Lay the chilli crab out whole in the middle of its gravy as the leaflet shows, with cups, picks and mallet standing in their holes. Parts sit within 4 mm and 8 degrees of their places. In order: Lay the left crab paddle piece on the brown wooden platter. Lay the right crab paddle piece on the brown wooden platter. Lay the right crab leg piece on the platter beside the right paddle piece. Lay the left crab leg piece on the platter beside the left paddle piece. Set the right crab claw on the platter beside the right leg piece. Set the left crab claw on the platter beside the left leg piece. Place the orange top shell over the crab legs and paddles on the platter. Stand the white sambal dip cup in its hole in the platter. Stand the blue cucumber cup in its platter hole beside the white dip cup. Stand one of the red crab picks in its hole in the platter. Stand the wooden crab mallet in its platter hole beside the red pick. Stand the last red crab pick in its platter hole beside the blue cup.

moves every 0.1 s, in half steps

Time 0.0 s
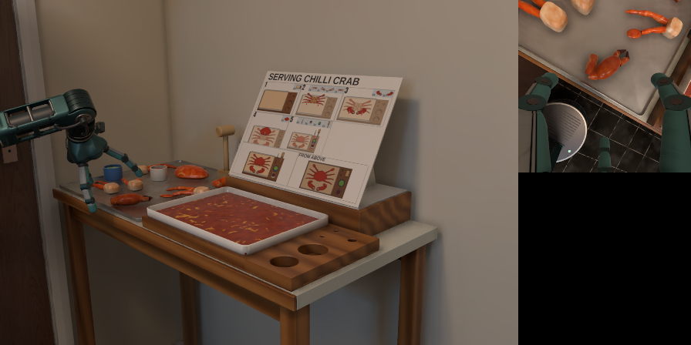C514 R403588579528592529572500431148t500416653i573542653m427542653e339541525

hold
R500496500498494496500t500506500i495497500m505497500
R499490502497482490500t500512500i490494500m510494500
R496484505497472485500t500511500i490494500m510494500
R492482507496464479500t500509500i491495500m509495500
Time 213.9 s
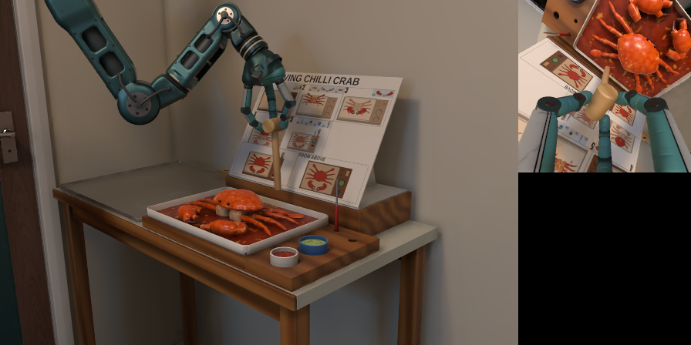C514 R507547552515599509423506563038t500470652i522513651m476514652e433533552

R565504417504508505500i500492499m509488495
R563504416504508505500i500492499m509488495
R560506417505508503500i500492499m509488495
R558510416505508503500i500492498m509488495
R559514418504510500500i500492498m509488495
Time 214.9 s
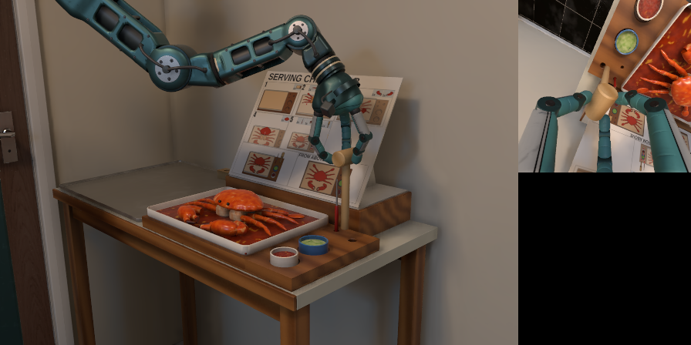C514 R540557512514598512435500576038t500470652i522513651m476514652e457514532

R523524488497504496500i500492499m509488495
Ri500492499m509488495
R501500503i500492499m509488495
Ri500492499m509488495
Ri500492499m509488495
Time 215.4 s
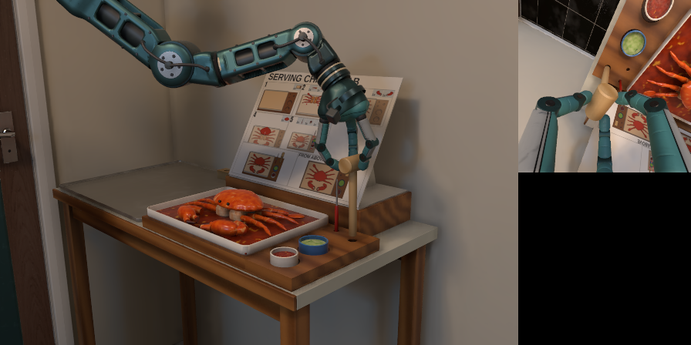C514 R542559511516598511436502577038t500470652i522513651m476514652e458512532

R502504501i500492498m509488495
R503508502502500501500i500492498m509488495
R503508502i500492499m509488495
R503508502501500503500i500492499m509488495
R502510501i500492499m509488495
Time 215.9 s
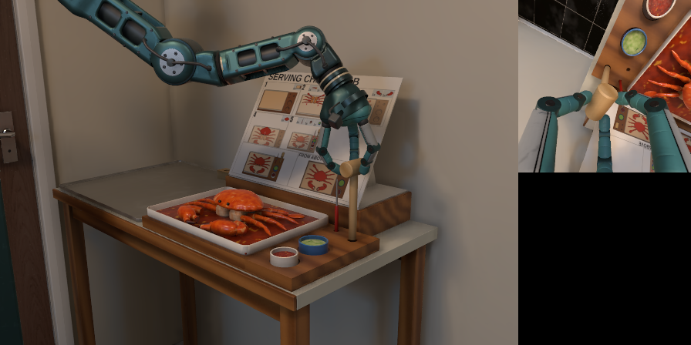C514 R543561511514598512436500577038t500470652i522513651m476514652e459511532

R502510501i500492499m509488495
R500510500i500492499m509488495
R499510502i500492499m509488495
R497512501i500492499m509488495
R500510500i500492499m509488495
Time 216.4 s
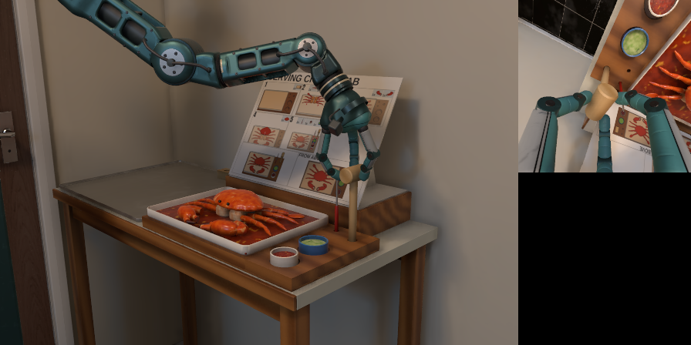C514 R543565511514598512436500577038t500470652i522513651m476514652e459511532

R500510500i500492499m509488495
R500510500i500492499m509488495
R500512500i500492499m509488495
R500510500i500492499m509488495
Ri500492498m509488495
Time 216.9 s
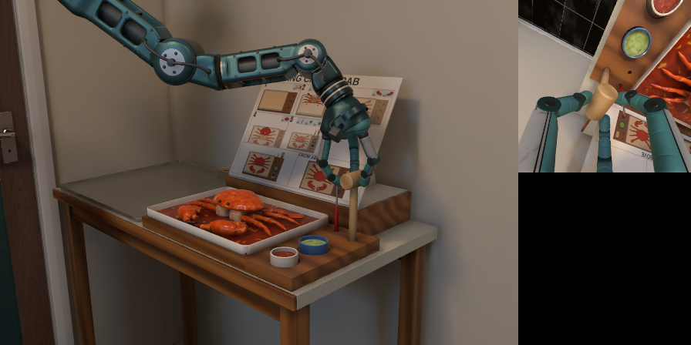C514 R543567511514598512436500577038t500470652i522513651m476514652e459511532

Rt499514495i500492499m509488495
Rt499514495i500492499m509488495
Ri500492499m509488495
R500502500t500511496i499495499m507492496
Rt500504499i500498500m502497499
Rt500499500i501500500m499500500
Rt500499500i501501500
Rt500499500i502501500m498501500
Rt500498500i503502500m498501500
Rt500495499i507504500m494503500
Rt500493500i509505501m492504501
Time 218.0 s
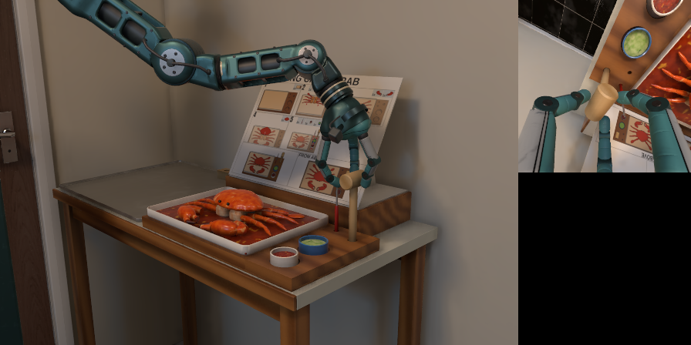C514 R543568511514598512436500577047t500466652i525515651m473516652e459511532

Rt500495500
Ri505503501
R500496500
R498482499
R496468495
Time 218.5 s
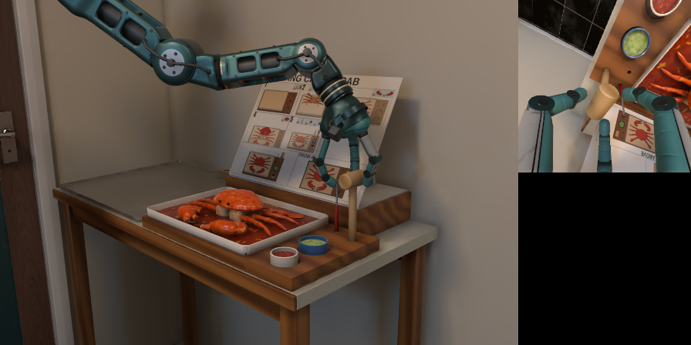C514 R543566511514598512436500577060t500461652i533519652m467519653e459511532

R494462494
R494462494
R495476497
hold
hold
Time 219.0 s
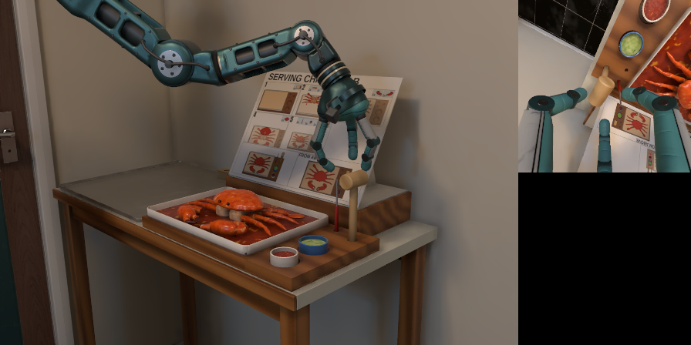C514 R542559510514598512436500577061t500461652i533519652m467519653e458511531

hold
hold
hold
R486496529505504491500t500502500i499499500m502499500
R470494561509508484500t500507500i494497500m507496500
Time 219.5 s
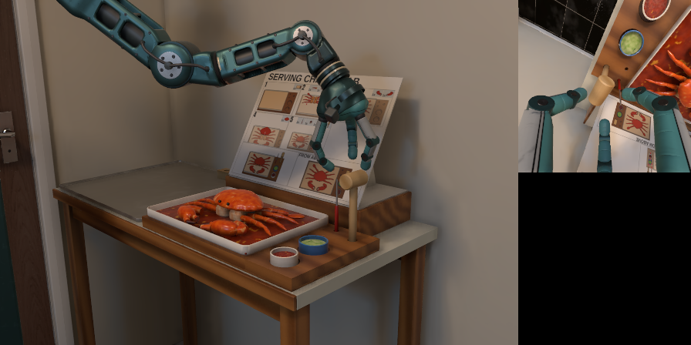C514 R541558513517598513437500577060t500461652i533519652m467519653e456514532

R456494583509510480500t500512500i490494500m511494500
R447494592510510478500t500512500i490494500m511494500
R442498596513512477500t500511500i490494500m509495500
R441498593514512478500t500503499i496498499m505497498
R440500590515510481500t500501500i499499500m502499500
